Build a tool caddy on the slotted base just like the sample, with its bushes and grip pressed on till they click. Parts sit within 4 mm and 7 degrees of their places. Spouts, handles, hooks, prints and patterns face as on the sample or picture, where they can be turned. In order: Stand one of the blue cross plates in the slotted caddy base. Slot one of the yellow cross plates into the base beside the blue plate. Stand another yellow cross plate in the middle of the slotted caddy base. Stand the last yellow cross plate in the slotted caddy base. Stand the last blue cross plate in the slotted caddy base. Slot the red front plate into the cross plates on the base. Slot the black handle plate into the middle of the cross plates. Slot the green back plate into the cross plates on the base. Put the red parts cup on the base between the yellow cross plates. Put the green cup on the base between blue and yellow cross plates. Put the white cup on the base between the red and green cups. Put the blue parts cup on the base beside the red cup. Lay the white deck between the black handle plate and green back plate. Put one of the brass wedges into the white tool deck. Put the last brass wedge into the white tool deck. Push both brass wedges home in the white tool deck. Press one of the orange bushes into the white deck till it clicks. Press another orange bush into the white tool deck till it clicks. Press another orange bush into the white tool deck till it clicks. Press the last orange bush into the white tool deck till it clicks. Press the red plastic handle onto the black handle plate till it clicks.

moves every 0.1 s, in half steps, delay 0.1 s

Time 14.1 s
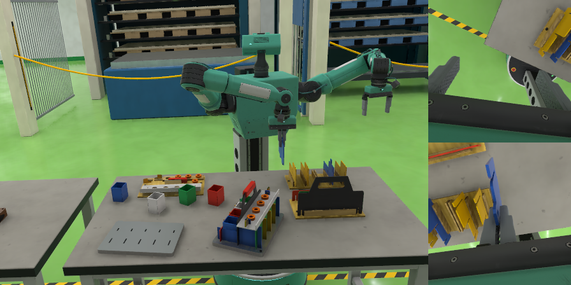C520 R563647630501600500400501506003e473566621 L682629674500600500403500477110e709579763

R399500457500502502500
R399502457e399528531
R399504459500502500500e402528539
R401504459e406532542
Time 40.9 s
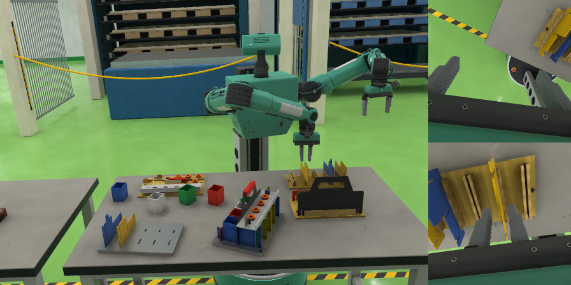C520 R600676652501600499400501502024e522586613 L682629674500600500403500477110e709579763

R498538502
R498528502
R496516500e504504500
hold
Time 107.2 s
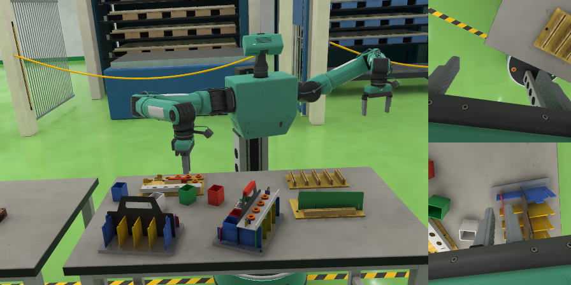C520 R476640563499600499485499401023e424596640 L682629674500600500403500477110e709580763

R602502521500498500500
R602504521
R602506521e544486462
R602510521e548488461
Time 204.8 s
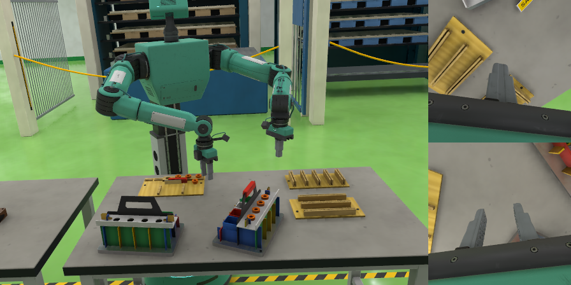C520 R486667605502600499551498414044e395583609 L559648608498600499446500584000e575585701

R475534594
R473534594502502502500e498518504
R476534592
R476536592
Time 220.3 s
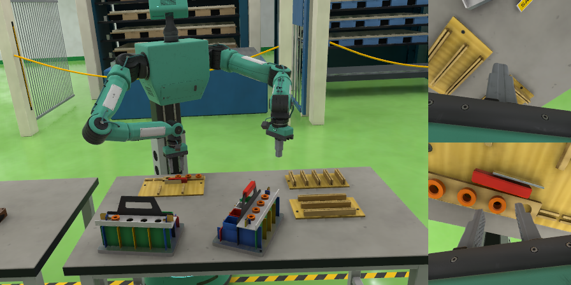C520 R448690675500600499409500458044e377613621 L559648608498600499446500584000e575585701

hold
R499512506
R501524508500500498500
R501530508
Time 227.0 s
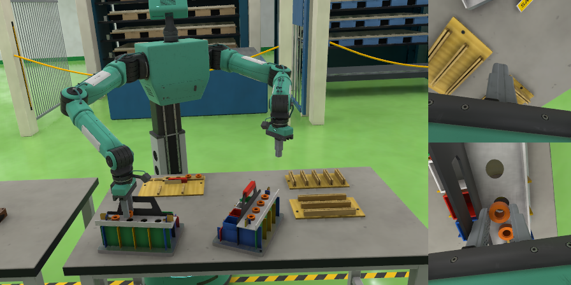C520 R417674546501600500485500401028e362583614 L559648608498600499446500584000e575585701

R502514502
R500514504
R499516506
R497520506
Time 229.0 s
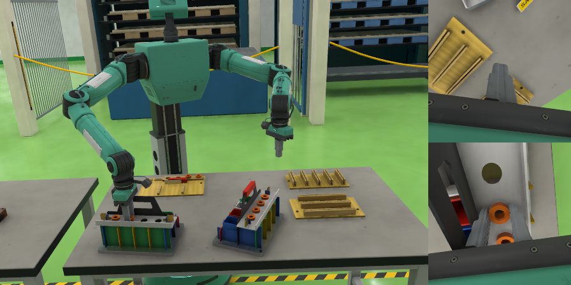C520 R418677546501600499485499401028e362585614 L559649608498600499446500584000e575585701

hold
hold
R502496504
R502502502500500500510
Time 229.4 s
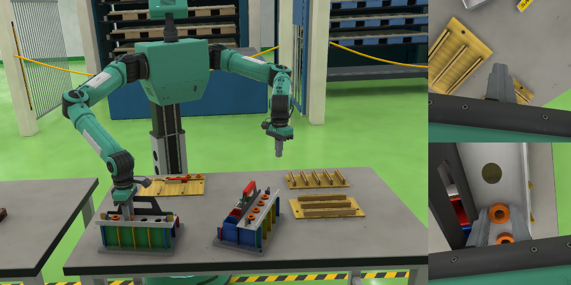C520 R418677546501600499485499401028e362585614 L559648608498600499446500584000e575584701

R502502504500500500506
R500502504
hold
hold
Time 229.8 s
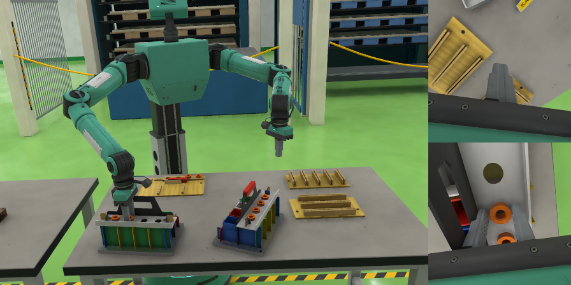C520 R418677546501600499485499401034e363585614 L559648608498600499446500584000e575585701

hold
R500478504
R498452504
R500424504e488462499
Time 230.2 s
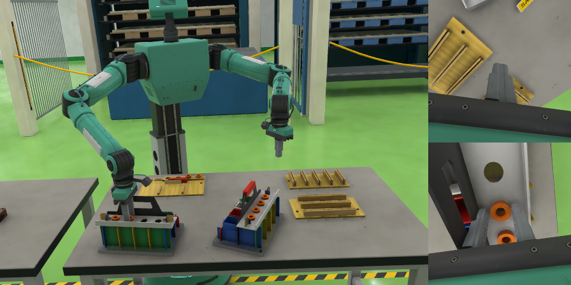C520 R417672546501600499485499401034e361583615 L559649608498600499446500584000e575585701

R499408506
R501414506
R503432512500498500500
R511454531500494500500
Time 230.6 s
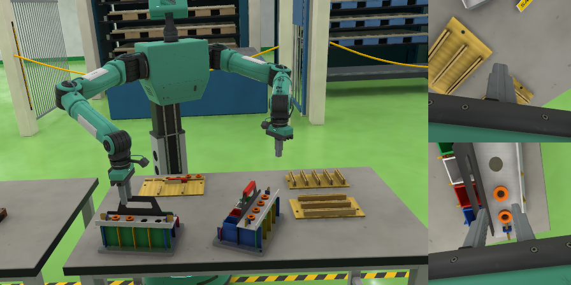C520 R418654548502600499487499401034e356574615 L559648608498600499446500584000e575585701

R518470554500490502500
R525486579500486502500
R533498600500482500500
R534508607500480500500
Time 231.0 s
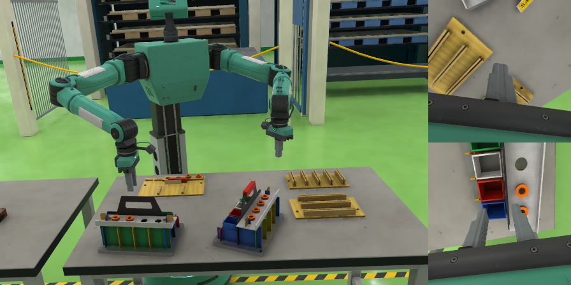C520 R423652563501600499496499400034e349572618 L559648608498600499446500584000e575585701

R536516609500480500500
R536520605502482500500e500502500
R534522605502482500509
R535524603500482500500
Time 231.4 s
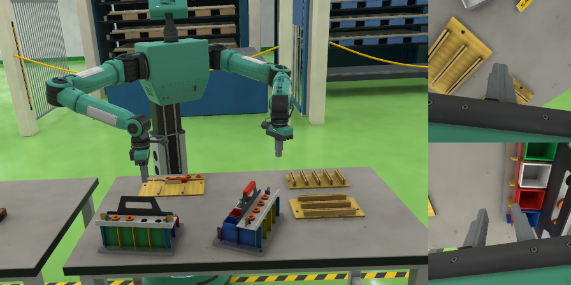C520 R431656586501600499511499401042e347573620 L559648608498600499446500584000e575585701

R534528605500480500500
R534526605500480500500
R535528603500482500500
R535530601500482500500
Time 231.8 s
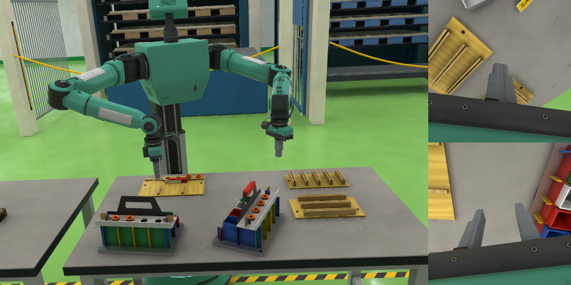C520 R438663608501600498526498403043e350576618 L559648608498600499446500584000e575585701

R535530603502482500500e542518483
R535530603500482500500
R535532601500482500500
R533534600500480500500
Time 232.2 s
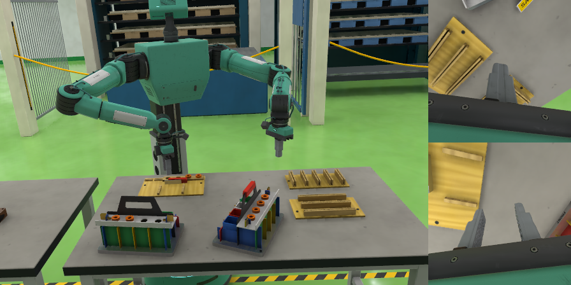C520 R446670630501600499539498408043e360582615 L559648608498600499446500584000e575585701

R533534600500480500500
R533534598500482500500
R533536598500482500500
R533538598500482500500e583550497
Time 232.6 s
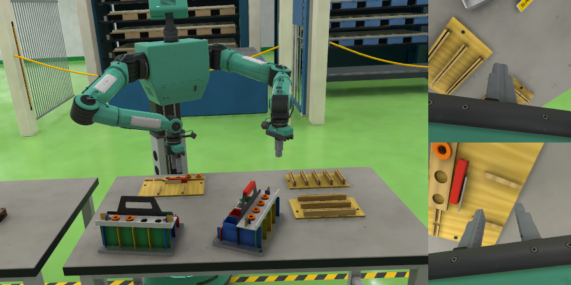C520 R454678652501600499552498415043e375593613 L559648608498600499446500584000e575585701

R533538596500482500500e586550504
R530536588500484500500e578550509
R526532575500488500500
R516526552500490500500
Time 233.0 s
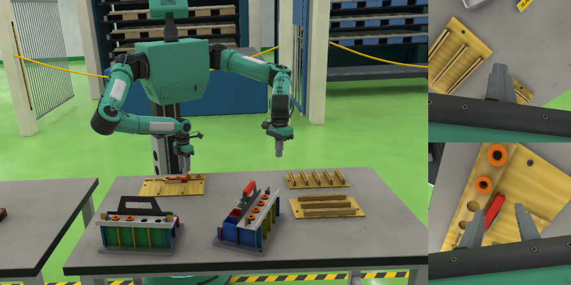C520 R460687672501600499562498422043e392604615 L559649608498600499446500584000e575585701

R509520531
R502510514
R499502506
hold
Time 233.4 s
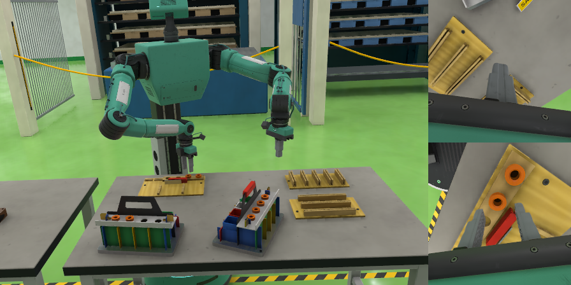C520 R462689676501600499564499423043e396607616 L559648608498600499446500584000e575585701

R500498502500498500500
hold
R500498502500500500500
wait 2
R498500500
R496502500
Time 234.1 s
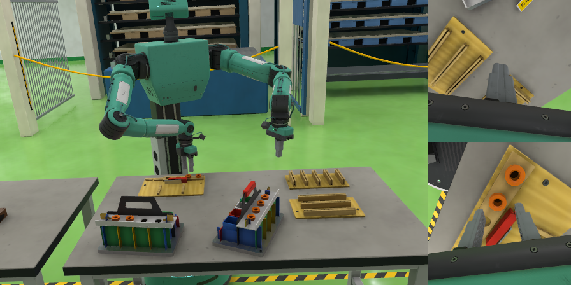C520 R462689676501600499564499424043e396607616 L559648608498600499446500584000e575585701

hold
hold
hold
R499518506
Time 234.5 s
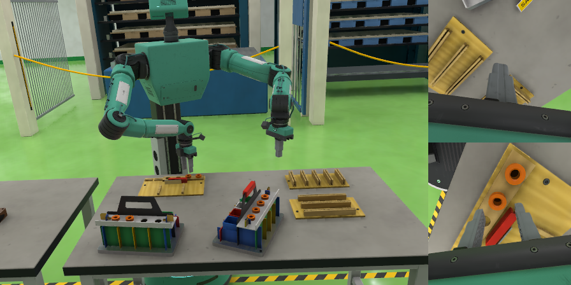C520 R461690675501600499564499424043e395607616 L559648608498600499446500584000e575585701

R501536508502500500500
R501540506
R500532504
R498516502
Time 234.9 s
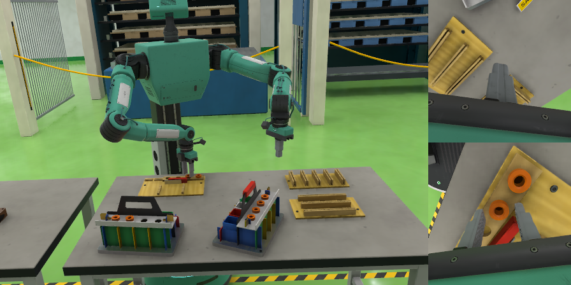C520 R462698676500600500564500424043e396612618 L559648608498600499446500584000e575585701

hold
hold
R500498502500500500460
R500500502500500500460
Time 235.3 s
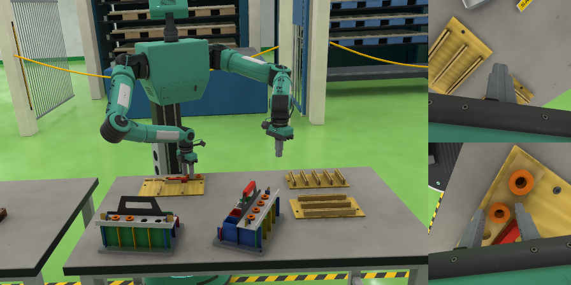C520 R462698676500600500564500424038e396612618 L559648608498600499446500584000e575585701

R500500502500500500462
hold
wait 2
R498476502
R498452500
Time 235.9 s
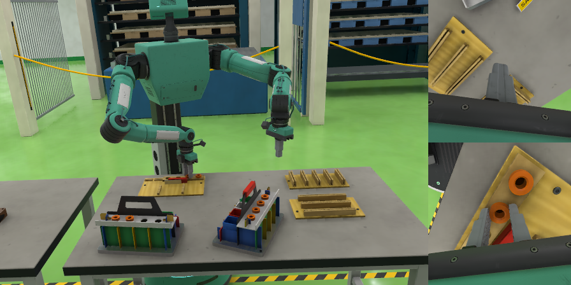C520 R461698676500600500564500424028e396611618 L559648608498600499446500584000e575585701

R496434485500504500500e488458481
R492424467500506500500e475442475
R484424444500510500500e452436476
R478432425500514500500e436434481
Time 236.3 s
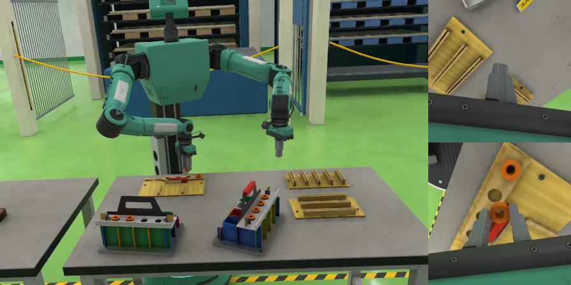C520 R460681669501600500561500421028e389600613 L559648608498600499446500584000e575585701

R477438415500516500500e429434486
R478444409500518500500e428438494
R477452405500518500500
R477456405500518502500
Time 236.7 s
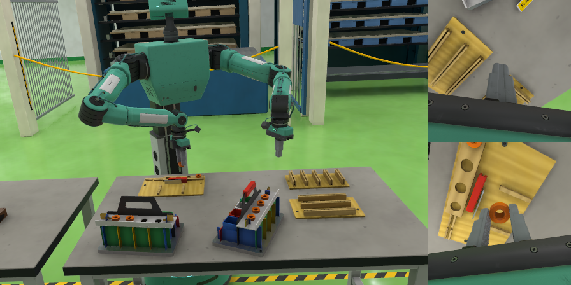C520 R456670651501600500551500414028e373586612 L559648608498600499446500584000e575584701

R477458403500518502500
R477460401500518500500
R477466401500518500500
R477468399498520500500
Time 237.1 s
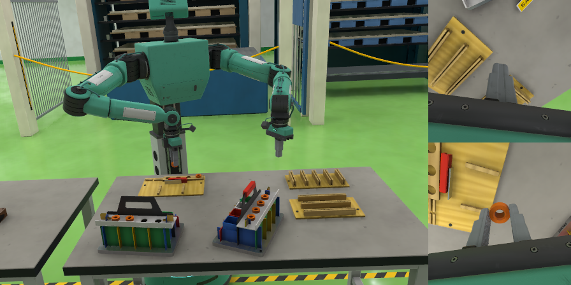C520 R450661628501600501538500408028e360578614 L559648608498600499446500584000e575584701

R475470401498520500500e475474507
R475470399500518500500
R477472399500518500500
R477476399500520502500
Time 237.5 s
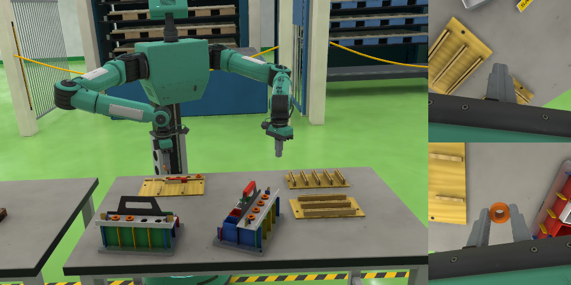C520 R445654605501600501525501403028e354574616 L559648608498600499446500584000e575585701

R477478397498520502500
R477482397498520500500
R475486399498520500500
R475488397500520500500
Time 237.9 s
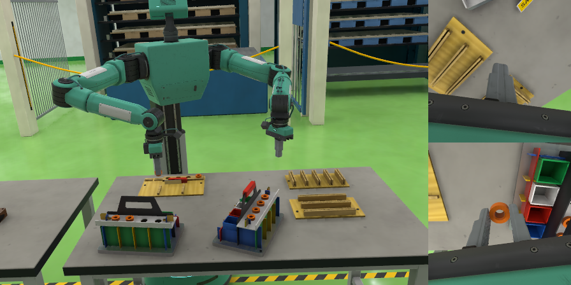C520 R439650582501600501509501400028e355573616 L559648608498600499446500584000e575585701

R477494397500518500500e532498487
R477502397498518500500e540500484
R479512401498518502500
R480522409498518502500
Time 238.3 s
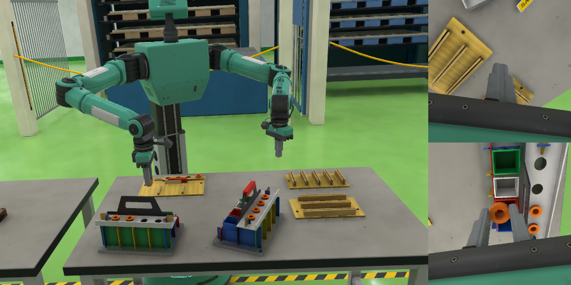C520 R434650558501600501494501400028e362573613 L559649608498600499446500584000e575585701

R485536436498514500500
R490552461498508500500
R498564484
R500570500
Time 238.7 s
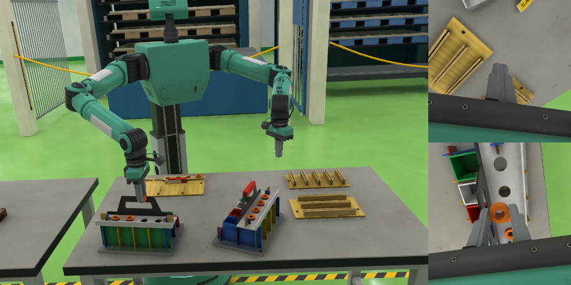C520 R431660544501600501486501401028e370579611 L559648608498600499446500584000e575585701

R502556504
R502538504
R502518504
hold
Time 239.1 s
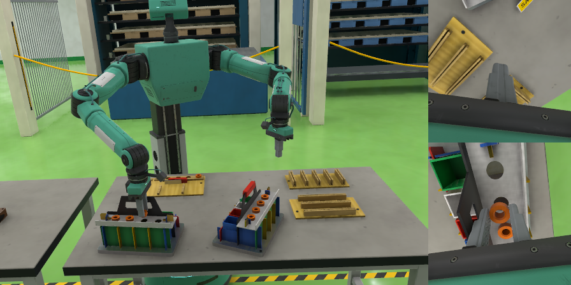C520 R431672544501600500486501401028e372584611 L559648608498600499446500584000e575585701

hold
hold
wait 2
R504494504
hold
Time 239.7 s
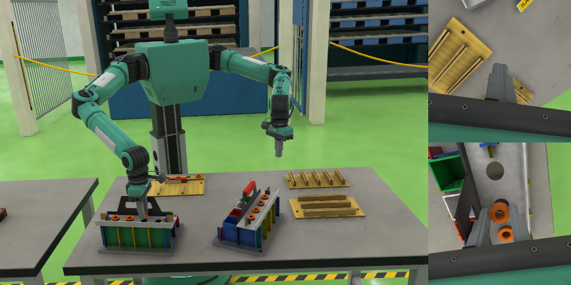C520 R431672544501600500486500401028e372584611 L559648608498600499446500584000e575585701

hold
hold
R498506502
R496514500498502502500
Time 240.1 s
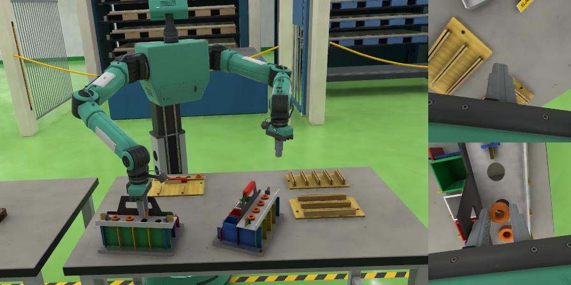C520 R431672544501600500486500401028e373584611 L559648608498600499446500584000e575585701

R498516500
R502514502
R502514504
R499516506
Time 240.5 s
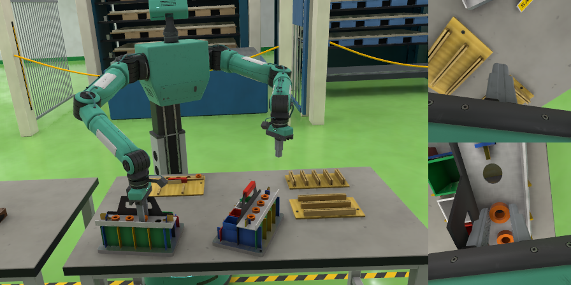C520 R431676544500600499485499401028e374586611 L559648608498600499446500584000e575585701

R497520508
R495530509
R495538509
R495538511
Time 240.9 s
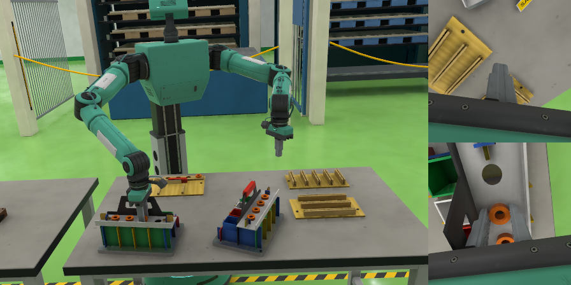C520 R431677544501600499485499401028e375587611 L559648609498600499446500584000e575585701

R495540511
hold
R497530510
R497520508
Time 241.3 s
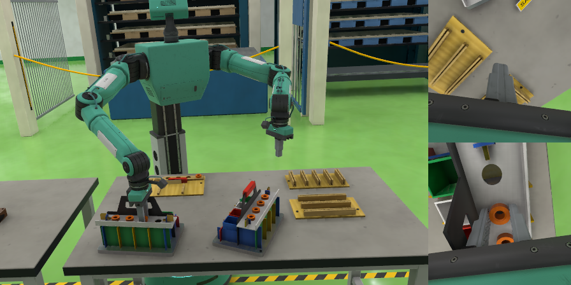C520 R431677544501600499485499401028e375587611 L559648608498600499446500584000e575585701

R497510508
R497502506
R499500506
hold
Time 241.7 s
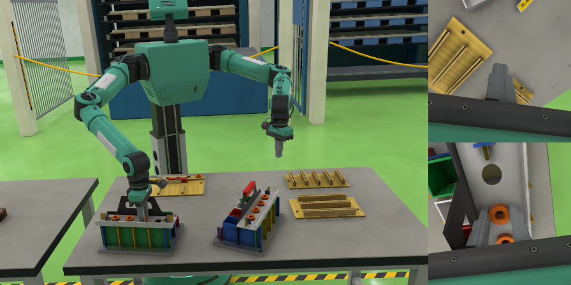C520 R431677544500600499485499401028e374587611 L559649608498600499446500584000e575585701

hold
L500498504
hold
R499494506
R499488506
hold
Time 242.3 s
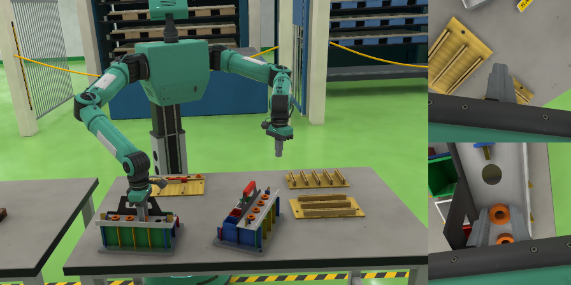C520 R431677544501600499485499401028e373587612 L559649608498600499446500584000e575585701

hold
hold
R502496504
R502502504500500502510
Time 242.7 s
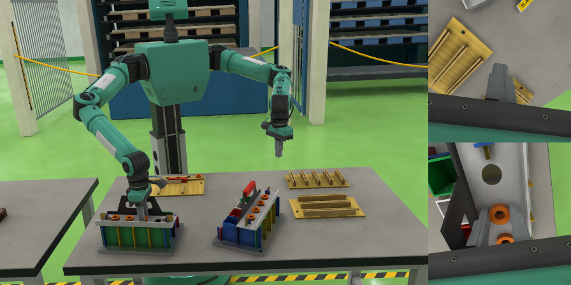C520 R431677544500600499485499401028e374587612 L559648608498600499446500584000e575585701

R500502504500500502507
R500502504500500500500
hold
hold
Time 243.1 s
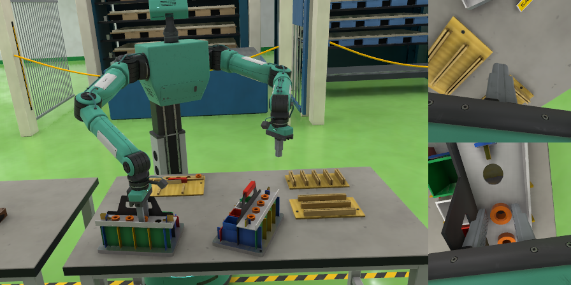C520 R431677544500600499485499401035e374587611 L559648608498600499446500584000e575585701

hold
R500480504
R500456504
R500428504
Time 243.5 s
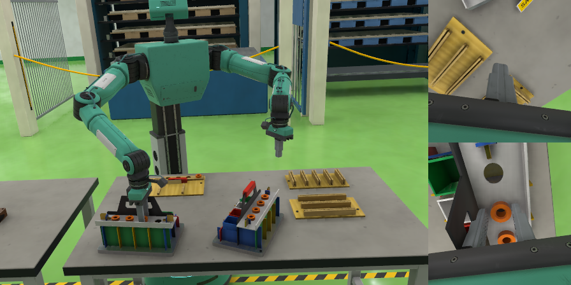C520 R431673544500600499485499401035e373585611 L559649608498600499446500584000e575585701

R499412506e488458497
R499416506e492458497
R501430508
R507450525
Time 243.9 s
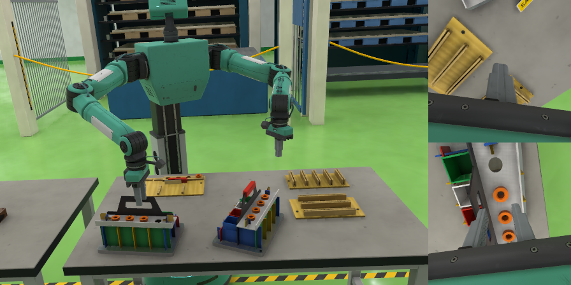C520 R431656545500600499485499401035e368576611 L559648608498600499446500584000e575585701

R515464544
R522480571500498500500
R528490592
R531500600
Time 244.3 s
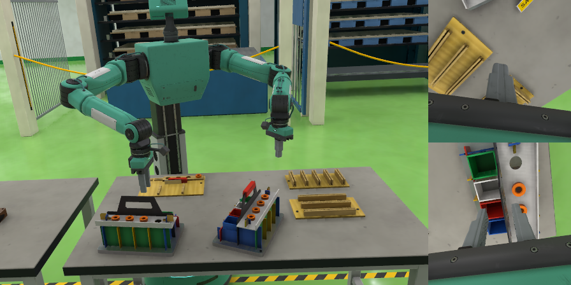C520 R435651559500600499486499401035e361573613 L559648608498600499446500584000e575585701

R533508602
R535514601500498502500
R533518598500498502509
R533520600
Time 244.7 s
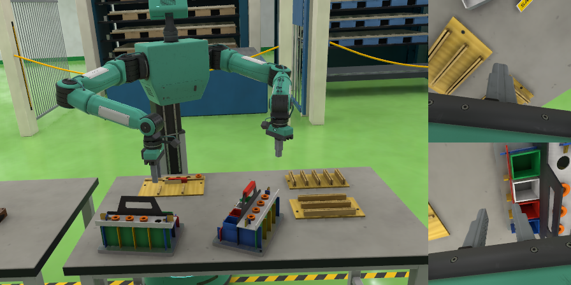C520 R443654580500600498487498401042e358574614 L559648608498600499446500584000e575585701

R531520600
R531520600500498500500e519510494
R533524600e523512493
R533524596e529516491
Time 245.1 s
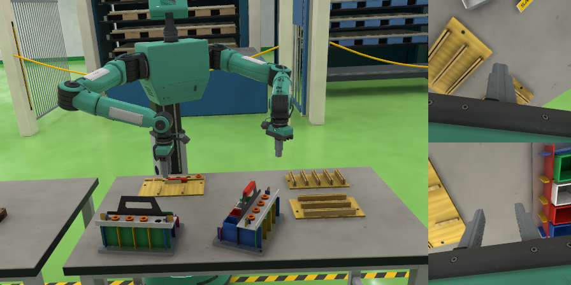C520 R450659602500600498487498401044e361576614 L559648608498600499446500584000e575585701

R531526596502498500500e537520490
R531528596
R531528596
R531528596500498500500
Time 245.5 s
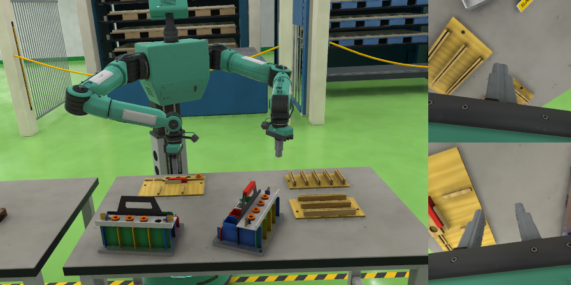C520 R458667626500600499489499401044e369581612 L559648608498600499446500584000e575585701

R531530598
R531532596
R532534594
R532534594500498498500e570542504
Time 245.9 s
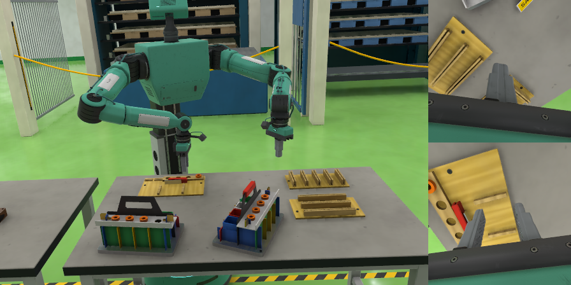C520 R464673644500600499489499401044e382591611 L559648608498600499446500584000e575585701

R530536594
R530538594
R528540592500498500500
R525538579
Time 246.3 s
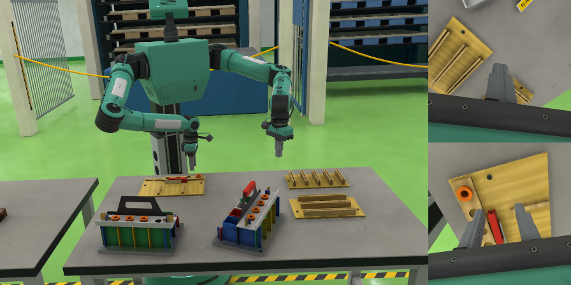C520 R471683667500600499491499400044e397602614 L559648608498600499446500584000e575585701

R521536565
R513530544
R507522525
R501512510
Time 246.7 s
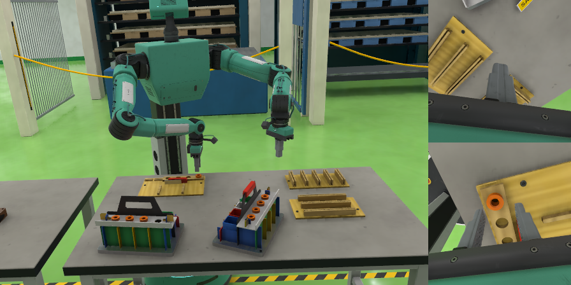C520 R474689675500600499491499400044e405610618 L559648608498600499446500584000e575585701

hold
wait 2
R500498502
hold
R498500502
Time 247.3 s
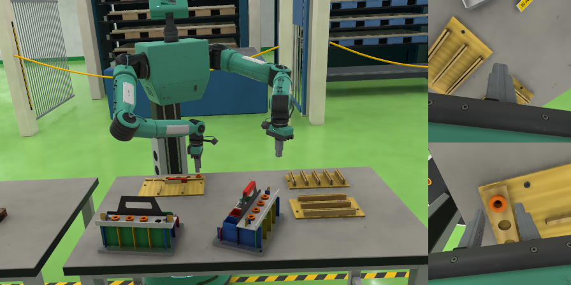C520 R474690675500600499491499400044e405610618 L559648608498600499446500584000e575585701

hold
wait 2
R498518504
R497536506e503512506
R498538504500498500500
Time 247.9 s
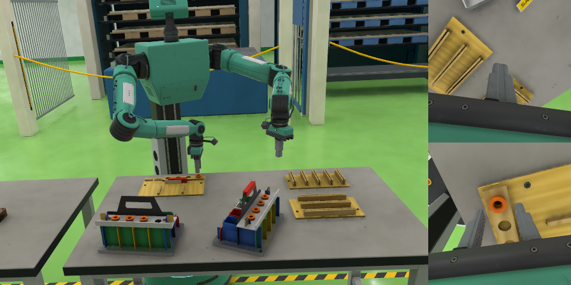C520 R474693676500600500491500400044e406612619 L559648608498600499446500584000e575585701

R500530502
R500518502
R500504502
hold
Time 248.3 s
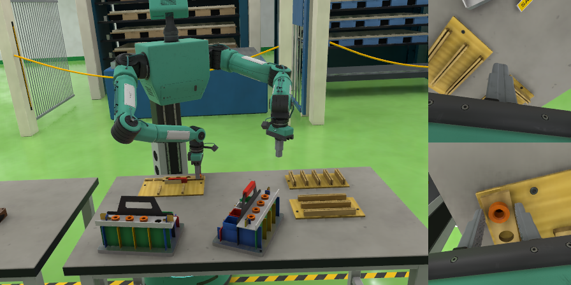C520 R474699676500600499492499400044e406614620 L559648608498600499446500584000e575585701

R498498502500500500460
R498498502500500500460
R500498502500500500460
R500498502500500498490
